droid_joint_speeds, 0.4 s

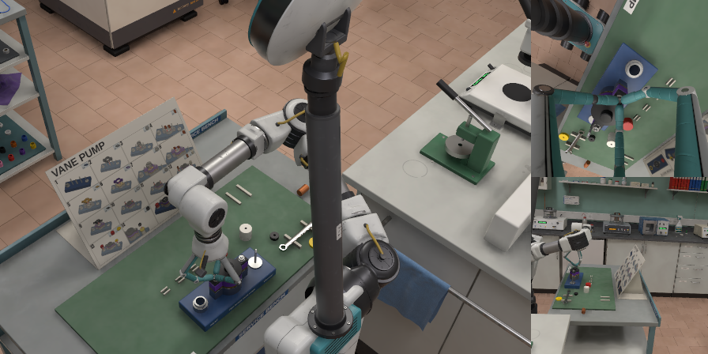R joints 122 24 -90 116 -69 94 -91, 369 -5 95, 0 -9 -100, 100 5 -1, 7, tips 0 -8 166, 8 5 167, -10 6 168. Torso joints 212. Camera -281 596 1375, 45 -53 -72, -73 -68 5

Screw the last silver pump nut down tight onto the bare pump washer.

[0.27, 0.00, -0.25, 0.02, 0.14, -0.22, 1.96, 1.00, 0.000, 0.000, 0.000, 0.000, 0.000, 0.000, 0.000, 0.000, 0.000, -0.005]
